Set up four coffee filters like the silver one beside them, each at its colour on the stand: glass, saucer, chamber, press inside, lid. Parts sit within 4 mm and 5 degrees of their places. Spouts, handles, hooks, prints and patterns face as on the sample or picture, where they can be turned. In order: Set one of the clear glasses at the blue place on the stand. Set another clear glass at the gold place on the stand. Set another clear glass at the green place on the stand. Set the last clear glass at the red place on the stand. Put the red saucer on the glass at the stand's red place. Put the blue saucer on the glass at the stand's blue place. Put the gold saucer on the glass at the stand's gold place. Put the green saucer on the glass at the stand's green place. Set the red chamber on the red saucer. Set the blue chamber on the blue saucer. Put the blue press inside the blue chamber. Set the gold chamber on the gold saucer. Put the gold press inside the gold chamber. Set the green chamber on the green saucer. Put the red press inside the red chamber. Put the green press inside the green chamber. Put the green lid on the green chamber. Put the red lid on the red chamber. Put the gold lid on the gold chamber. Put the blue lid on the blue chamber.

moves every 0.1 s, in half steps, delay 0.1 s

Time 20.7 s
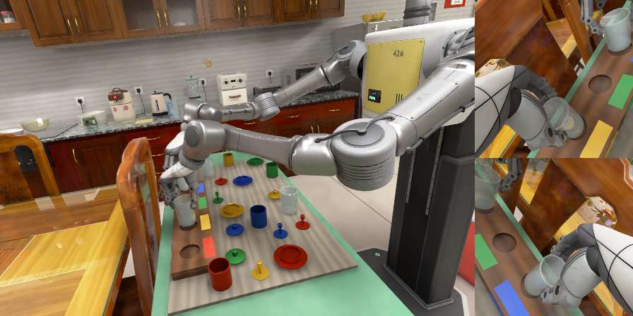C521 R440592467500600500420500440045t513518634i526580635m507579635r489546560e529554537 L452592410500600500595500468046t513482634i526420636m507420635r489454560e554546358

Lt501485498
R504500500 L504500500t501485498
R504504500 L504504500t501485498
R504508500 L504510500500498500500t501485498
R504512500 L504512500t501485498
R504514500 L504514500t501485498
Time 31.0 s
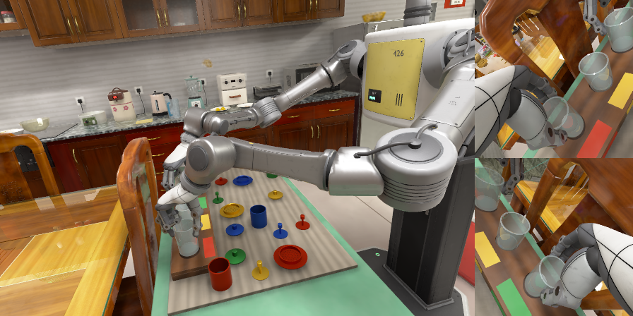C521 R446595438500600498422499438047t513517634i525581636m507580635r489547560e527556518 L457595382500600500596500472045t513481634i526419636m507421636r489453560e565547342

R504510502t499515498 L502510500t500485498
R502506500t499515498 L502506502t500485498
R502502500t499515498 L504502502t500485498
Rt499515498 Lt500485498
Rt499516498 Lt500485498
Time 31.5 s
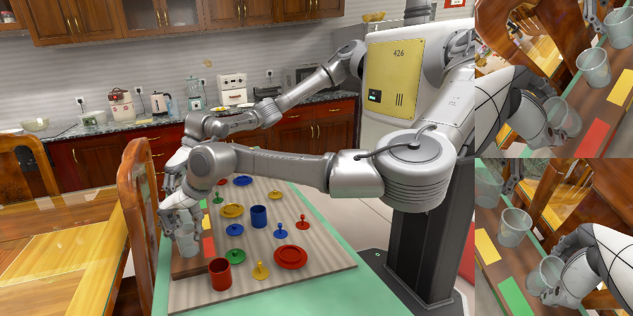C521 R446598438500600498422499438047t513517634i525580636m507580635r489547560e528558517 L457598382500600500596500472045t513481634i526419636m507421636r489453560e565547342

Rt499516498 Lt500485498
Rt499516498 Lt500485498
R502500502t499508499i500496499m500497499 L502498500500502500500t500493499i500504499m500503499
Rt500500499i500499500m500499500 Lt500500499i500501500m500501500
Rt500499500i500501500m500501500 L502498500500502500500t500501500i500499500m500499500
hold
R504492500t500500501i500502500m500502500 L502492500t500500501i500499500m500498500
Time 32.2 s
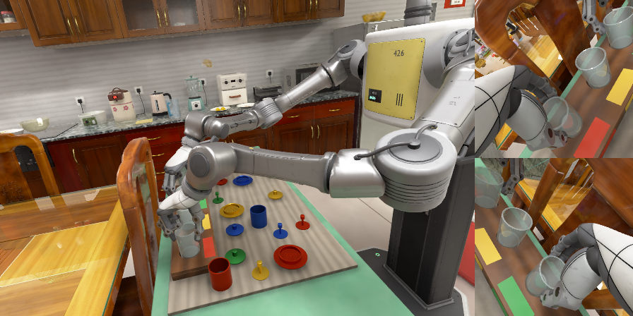C521 R446598438500600498422499438050t513515634i526581636m507580635r489547560e528558517 L457598382500600500596500471048t513483634i526419636m507420636r489453560e565547342

R502480500m500502500 L502480502i500498500
R504462502t499496500i500505500m500505500 L504462500t499504500i500495500m500495500
R509442507t499493499i500509500m500509500r500498505e485472509 L510444501t499508499i500492500m500491500r500502505
R518438516t499491499i500511500m500511500 L522440500t499509499i499490500m500489500
R529448527t499491500i500512500m500512500r500499506 L536448500t499509500i499490500m500489500r500501506
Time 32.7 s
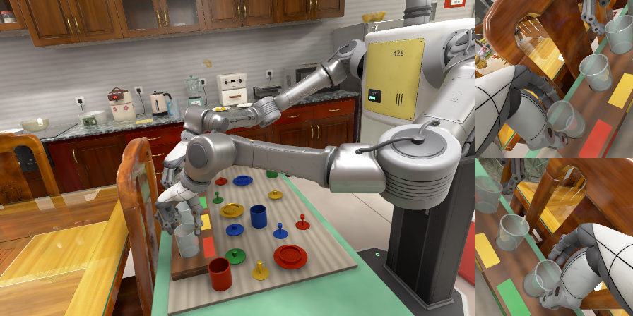C521 R447591439500600499422499438060t512511634i526587636m507586635r489546561e527555519 L458591382500600500596500471058t512487634i526413636m507414636r489454561e565544341

R544470541t498490500i500511500m500511500r500499506 L555466493t499509500i500490500m500489500r500501506
R557486554500502500500t498490500i500511500m500511500r500499505 L575484492t498510500i500490500m500489500r500501505
R568504563t499493500i500508500m500509500r500499504 L591504491500502500500t499509500i500490500m500490500r500501504
R576520568r500499502 L598518490t499505500
R577532570500502498500 L600530488
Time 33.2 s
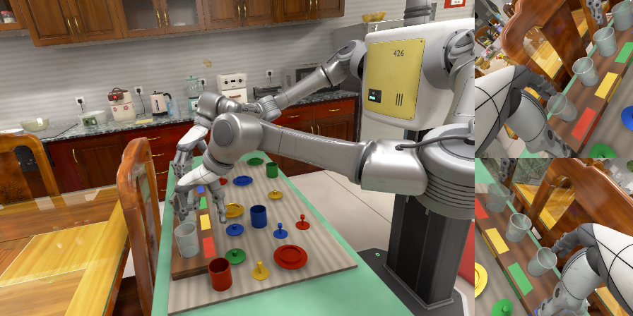C521 R459584450499600498421498438093t510496634i526605636m507604636r489544570e531558535 L473584380499600500595501470091t510503634i526396636m507396636r489456570e576544329

R573538570t500501500 L600538490
R574542568500502500500 L598544490502500500500
R574544568 L598546490e578518466
R572544568 L596546490
R570546565500502498500 L594546489
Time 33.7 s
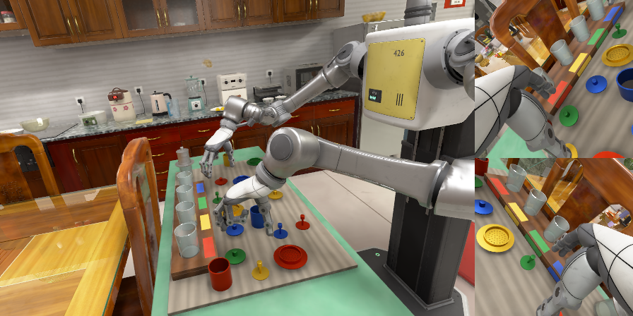C521 R478594468498600498420497440095t510496634i526607636m507607636r489543571e546568555 L499594377497600501595503470095t510504634i526393636m507393636r489456571e597550318

R564544559 L583544490
R553540550502502500500 L571538491
R538532538 L553532495
R526526525 L534526497500498500500
R515516512 L516516498
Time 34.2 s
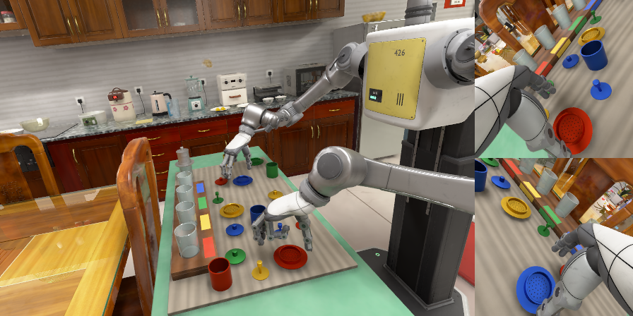C521 R493605482498600499419497441095t510496634i526606636m507607636r489543571e562573569 L519605375498600501595502470095t510504634i526393636m507393636r489456571e615553313

L506506499
L502500500
hold
hold
hold
hold
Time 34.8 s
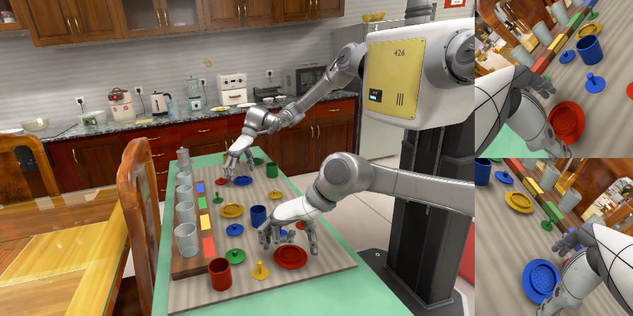C521 R494607483498600499419498441095t510496634i526606636m507607636r489543571e564574571 L521607374498600501596502471095t510504634i526393636m507393636r489456571e617555313

R500500500
L500498498
hold
L502498500
hold
R502500500 L502500502
R502510502e500500502 L502510502
R504522502 L504522500
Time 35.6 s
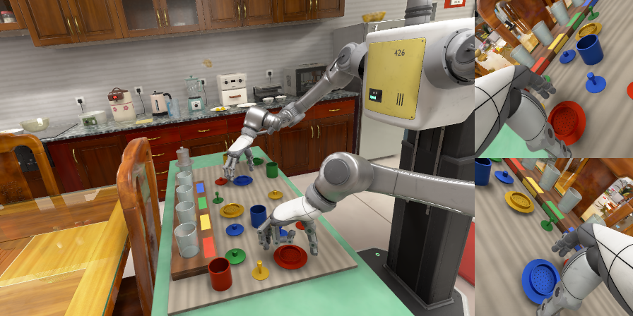C521 R494607483498600499419498441095t510496634i526606636m507607636r489543571e564574571 L521607374498600501596502471095t510504634i526393636m507393636r489456571e617554313

R504528502 L504528500
R502526500 L502528500
R500520500 L502522502
R502512500 L502514502
R502506500
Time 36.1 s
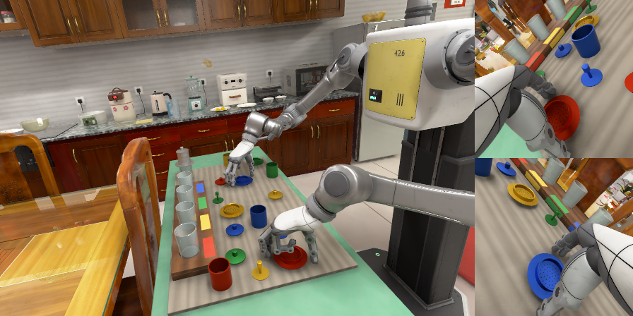C521 R494613483498600499419498441095t510496634i526606636m507607636r489543571e566576570 L521614374498600501596502471095t510504634i526393636m507393636r489456571e618558314

Li500499500
Lt500495501i500501500m500502500r500500499
Lt500490502i500504501m500504500r500500497
Rt500501500m500499500 Lt500488502i500505501m500506500
Rt501505500i500496500m500495500 L502500500500500500500t500489501r500500497
